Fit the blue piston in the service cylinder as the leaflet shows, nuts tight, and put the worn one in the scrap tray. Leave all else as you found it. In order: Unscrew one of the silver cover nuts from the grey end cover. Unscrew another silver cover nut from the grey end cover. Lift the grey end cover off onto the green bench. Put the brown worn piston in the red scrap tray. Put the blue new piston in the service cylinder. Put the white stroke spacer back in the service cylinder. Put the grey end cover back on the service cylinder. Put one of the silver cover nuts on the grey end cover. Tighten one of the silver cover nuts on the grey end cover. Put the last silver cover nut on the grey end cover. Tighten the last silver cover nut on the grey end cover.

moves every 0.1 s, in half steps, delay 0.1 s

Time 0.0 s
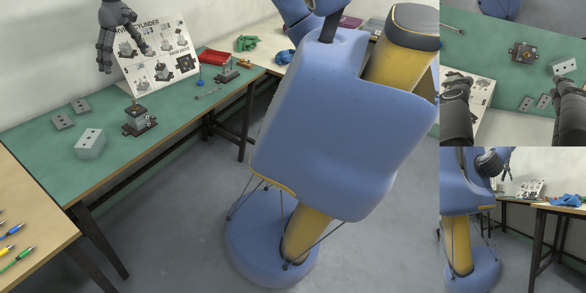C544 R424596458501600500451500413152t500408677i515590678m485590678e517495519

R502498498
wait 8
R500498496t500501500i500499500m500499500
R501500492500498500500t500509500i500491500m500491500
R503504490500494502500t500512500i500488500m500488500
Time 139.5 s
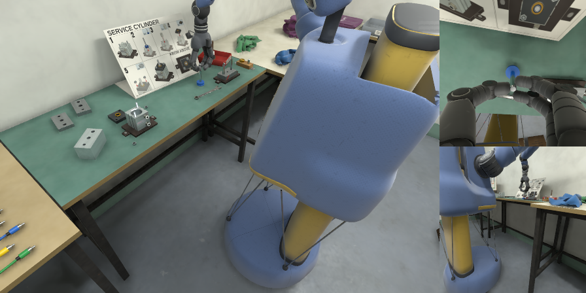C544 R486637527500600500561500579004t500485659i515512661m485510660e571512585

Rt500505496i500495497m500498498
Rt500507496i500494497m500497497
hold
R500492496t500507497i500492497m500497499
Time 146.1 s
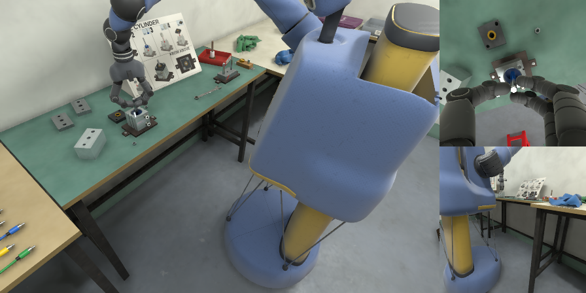C544 R430632439500600500587500549005t500484659i515516661m485506657e501510517

Ri500508500m500515503
Rt500494499m500513502
Ri500501499m500506501
Rm500503501
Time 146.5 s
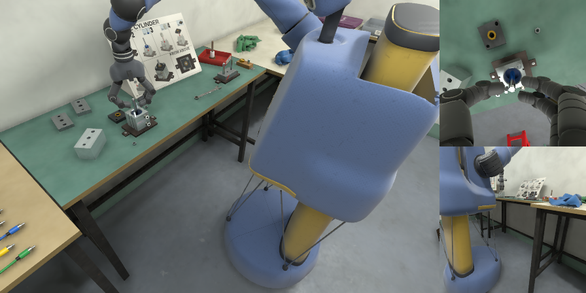C544 R430632439500600500587500549026t500474659i515524661m485521659e501510517

hold
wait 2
R502484498t500497500i500504500m500505500
R502466500t500494500i500507500m500507500
R505450508
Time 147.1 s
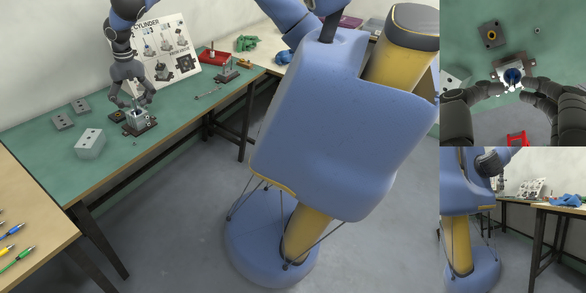C544 R430631439500600500587500550027t500474658i515524660m485524660e502509517

R513444525m500504500
R525456560
R538476590e550484575
R544492608e558490588
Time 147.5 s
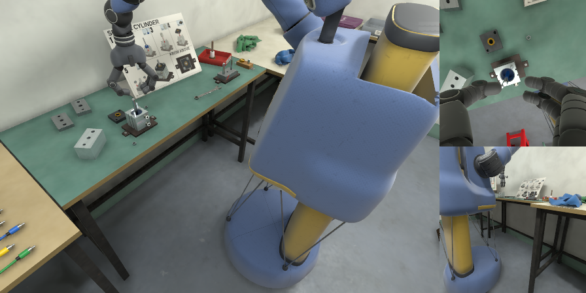C544 R433621446499600500587500549039t500469658i515530660m485530660e509503522

R547498614e560494590
R549500613e562498588
R546498612e565500583
R547498614e569502579
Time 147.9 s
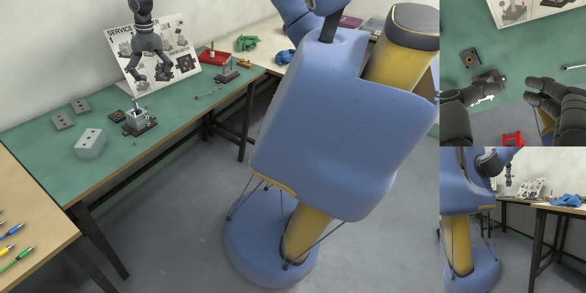C544 R443620471499600500587501550039t500469658i515530660m485530660e523502543

R547500614e570502575
R549500613e572504573
R547498614e574508568
R547498616e575510564
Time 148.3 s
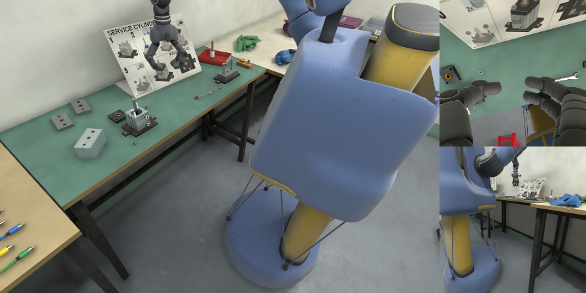C544 R454621497499600499587501550039t500469658i515530660m485530660e540502560

R547498614e577512560
R547500614e577514556
R547500614e578514552
R547498614e575516546
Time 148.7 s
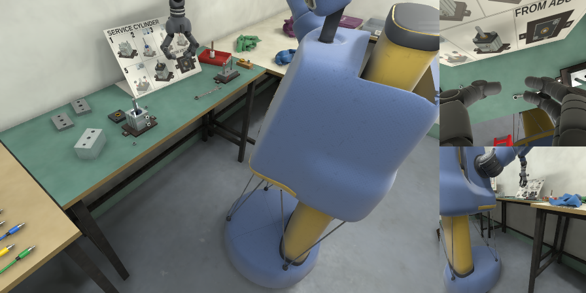C544 R464621523499600499587501550039t500469658i515530660m485530660e559505574

R549498615e575518544
R547498614e573518538
R547498614e570520537
R547498614e568522533
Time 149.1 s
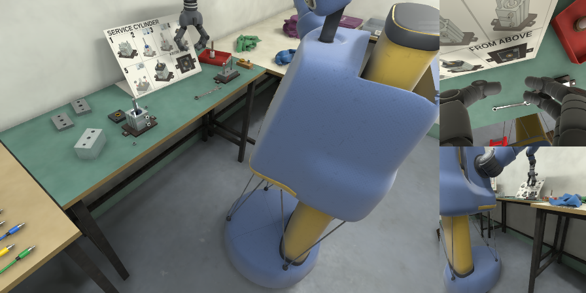C544 R475622549499600499587501550039t500469658i515530660m485530660e577509584

R547496614e564522529
R547498616e561524528
R545498616e557522522
R544498608e548522519
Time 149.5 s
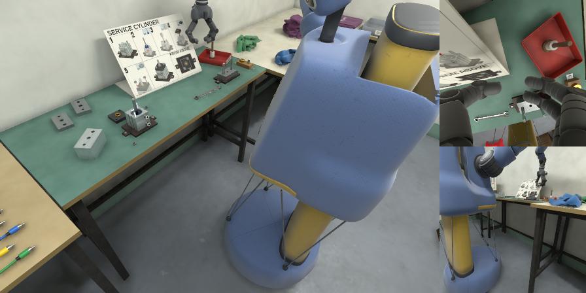C544 R486622575499600499587501550039t500469658i515530660m485530660e593514591

R541498602e542522518
R536504589e532520515
R528512569
R517516544
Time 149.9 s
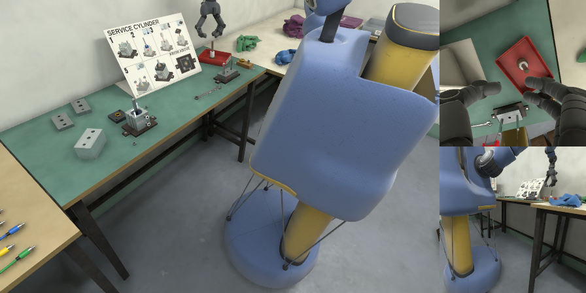C544 R495623597499600498587501550039t500469658i515530660m485531660e604519595

R509518523
R505510508
hold
hold
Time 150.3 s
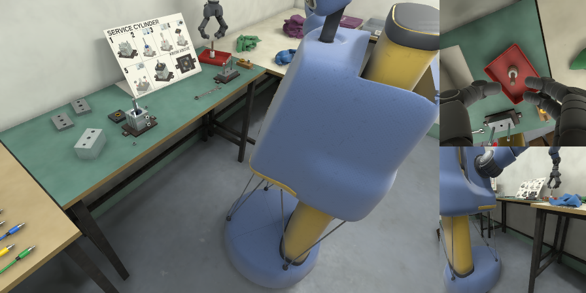C544 R498627604500600499587501550039t500469658i515530660m485531660e606522597

hold
hold
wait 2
R500496496
hold
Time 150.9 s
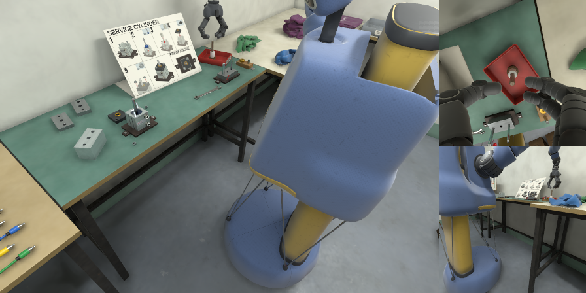C544 R498627604500600500587500550039t500469658i515530660m485531660e606522597

hold
hold
R499510494
R499524492
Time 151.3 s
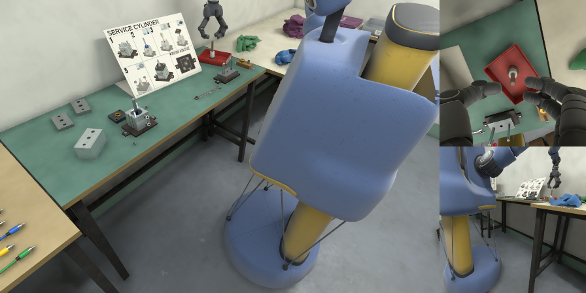C544 R497627604500600500587500550039t500469658i515530660m485531660e606522597

R499538494
R502548496
R502550498
R502548498e497550526
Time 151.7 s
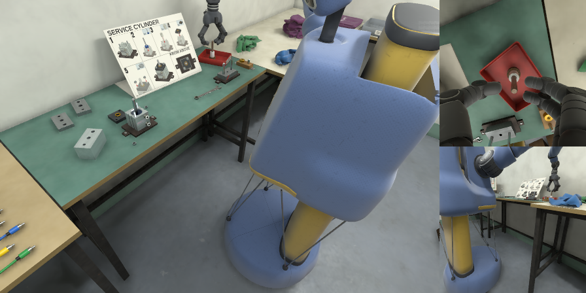C544 R497637603500600500587500550039t500469658i515530660m485531660e604526600

R500538498e499546524
R502532498
R502520496
R502512496
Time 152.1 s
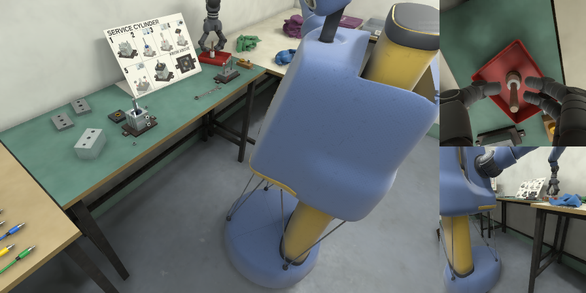C544 R497646603500600500587500550039t500469658i515530660m485531660e604533603

R500504498
hold
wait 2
Rt500507500i500495500m500495500
hold
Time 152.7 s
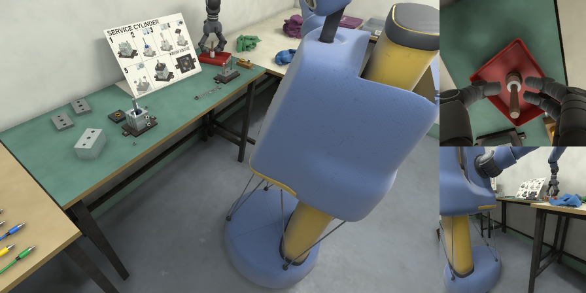C544 R497647603500600500587500550039t500469658i515530660m485531660e603534604

Ri500495500m500495500
Ri500495500m500495500
Ri500495500m500495500
Rt500501500i500495500m500495500
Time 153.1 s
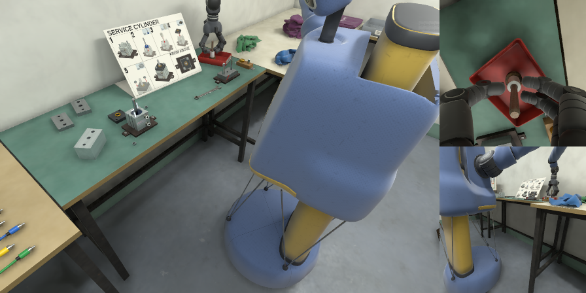C544 R497647603500600500587500550027t500475658i515525660m485525660e603534604

Rt500502500i500495500m500495500
Rt500503500i500495500m500495500
Rt500504500i500495500m500495500
Rt500504500i500495500m500495500
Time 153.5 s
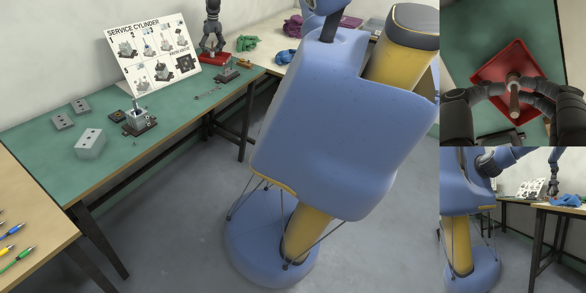C544 R497647603500600500587500550019t500477658i515519660m485519660e603534604

Rt500504500i500499500m500495500
Rt500500499i500499499m500499499
Rt500502498i500497498m500497498
Rt500503497m500497497
R500490498t500503498
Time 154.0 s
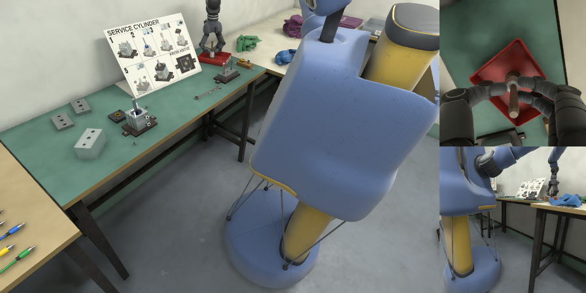C544 R497647603500600500587500550015t500479658i515517660m485516660e603534604

R502478496t500504499i500496499m500496498
R502464496
R500450498
R500432498i500496498
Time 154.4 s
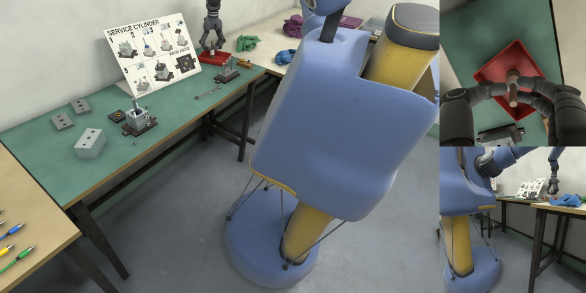C544 R497642603500600500587500550014t500479658i515516661m485516660e604533603

R502416496e504466481
R496408486e499456476
R489406469500502498500t500505498i500495498e489456475
R477426440500504498500t500505497i500495497e475460477
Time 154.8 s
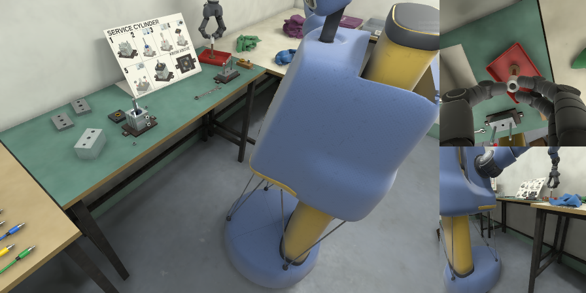C544 R497624602499600500587501549014t500479659i515516660m485515660e606525599

R462460408500504500500m500496499e459468478
R454486388500504498500e446478482
R451496381500506498500i500494497e438482483
R451498381498508500500e438484483
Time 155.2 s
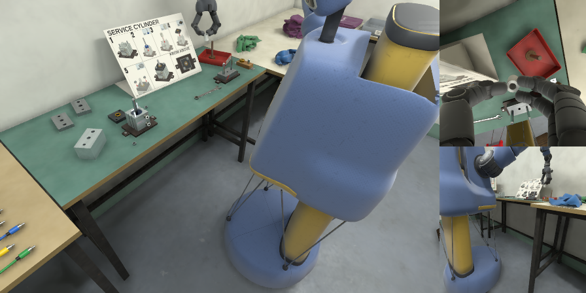C544 R488617582500600501589500546014t500479659i515516660m485515660e598517594

R453498380498508500500e438484481
R453498380498508502500e433486477
R451500381498508502500e431488475
R453500382498508500500e427490474
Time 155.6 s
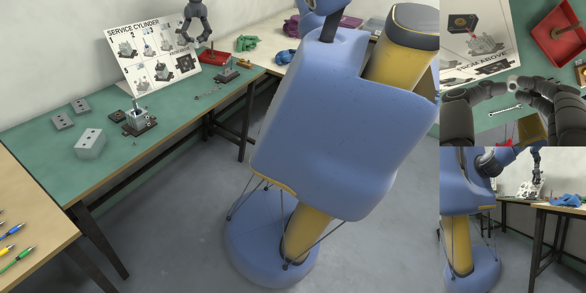C544 R477617556500600501591499541014t500479659i515516660m485515660e582511588

R453498380498510500500e424490468
R451498381498510500500e424490464
R453498380496510502500e421494462
R453500382496510502500e421496460
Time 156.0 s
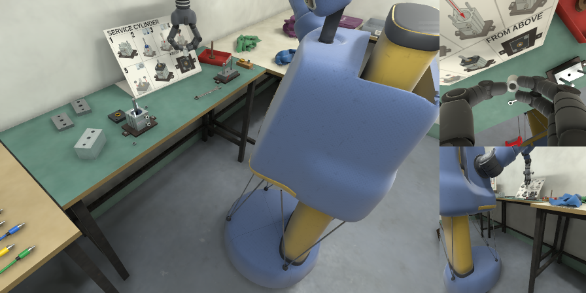C544 R466617530501600501594499534014t500479659i515516660m485515660e564507579

R453498380498510500500e418496453
R451498379498510500500e416498447
R451498381498510502500e420500444
R453500382498508502500e421502440
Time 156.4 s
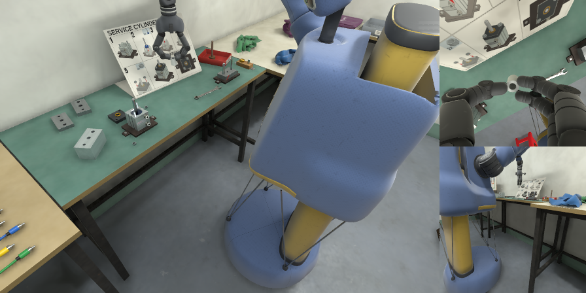C544 R455617505501600501597499526014t500479659i515516660m485515660e546505567

R453500382498508500500e421504436
R453498382498508500500e422504432
R453498380498508502500e424506428
R453500382498508502500e428510425
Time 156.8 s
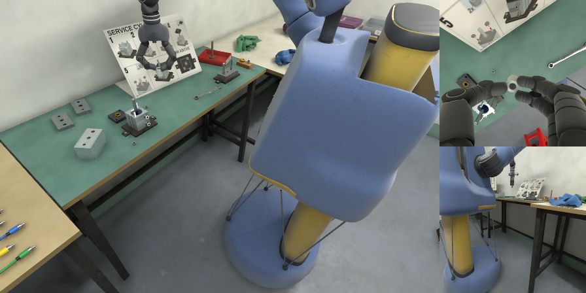C544 R445617479501600500598499520014t500479659i515516660m485515660e528504551

R456498388498508502500e435510423
R459498396498506502500
R464498405500504502500
R469500421500504500500
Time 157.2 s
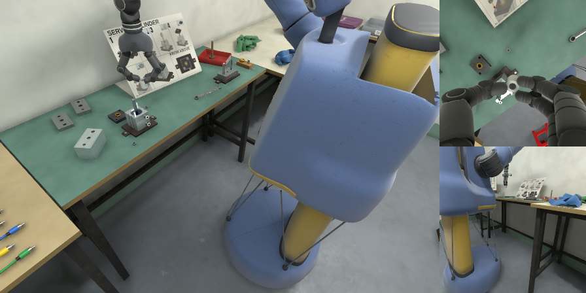C544 R435617455500600500599500515014t500479659i515516660m485515660e513505533

R475500432
R480498450498502502500
R486498463
R493498477
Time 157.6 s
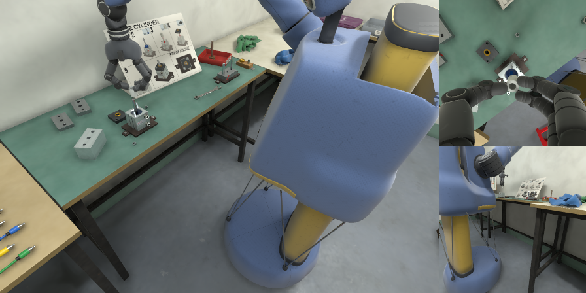C544 R429617442500600500599500513014t500479659i515516660m485515660e505507521

hold
hold
hold
R500498498
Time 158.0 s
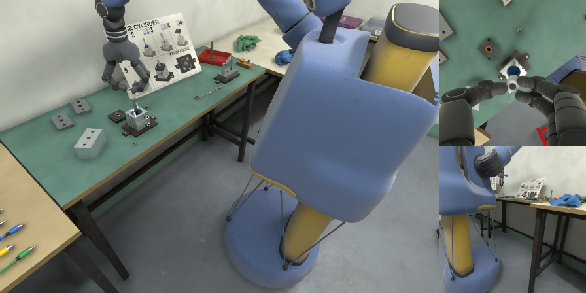C544 R428617440500600500599500513014t500479659i515516660m485515660e504507519

hold
R501506494
R503512494
R501516494e494506497
